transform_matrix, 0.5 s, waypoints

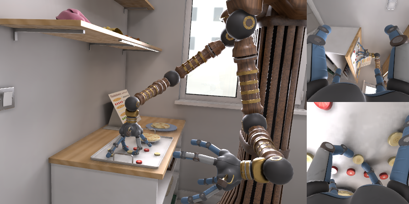R 592 125 4, 0 0 -100, 81 -58 0, 41, tips 0 -30 162, 146 0 157, 0 31 162, -146 0 157. L 239 561 142, 92 -31 -25, 39 62 67, 195, tips 0 110 179, 110 0 179, 0 -110 179, -110 0 179. Base. Camera 213 1417 512, 20 -97 -16, -98 -21 5
right matrix: 0.581 0.814 -0.001 0.592 0.814 -0.581 -0.001 0.125 -0.002 0.000 -1.000 0.004; gripper: 0.041; thumb: 0.000 -0.030 0.162; index: 0.146 0.000 0.157; middle: 0.000 0.031 0.162; ring: -0.146 0.000 0.157
left matrix: 0.049 0.394 0.918 0.239 0.719 0.624 -0.306 0.561 -0.694 0.675 -0.252 0.142; gripper: 0.195; thumb: 0.000 0.110 0.179; index: 0.110 0.000 0.179; middle: 0.000 -0.110 0.179; ring: -0.110 0.000 0.179
base: 0.000 0.000 0.000

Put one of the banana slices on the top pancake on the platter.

right matrix: 0.581 0.814 0.000 0.592 0.814 -0.581 -0.002 0.125 -0.002 0.002 -1.000 0.003; gripper: 0.026; thumb: 0.000 -0.023 0.163; index: 0.145 0.000 0.158; middle: 0.000 0.024 0.163; ring: -0.146 0.000 0.158
left matrix: 0.050 0.393 0.918 0.239 0.719 0.624 -0.306 0.561 -0.693 0.676 -0.251 0.142
